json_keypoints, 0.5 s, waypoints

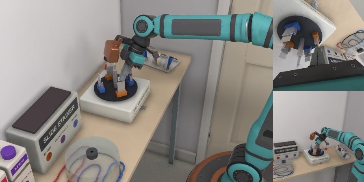R 588 -75 168, 40 25 -88, -54 84 0, 0. Camera 343 1014 943, 14 -79 -60, -99 -17 0
{"arm": {"points": [540.0, -105.9, 273.9, 592.9, -83.9, 168.0, 582.1, -67.0, 168.0]}}

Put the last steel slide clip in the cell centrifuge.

{"arm": {"points": [540.2, -105.9, 258.7, 593.1, -83.9, 152.8, 582.4, -67.0, 152.8]}}
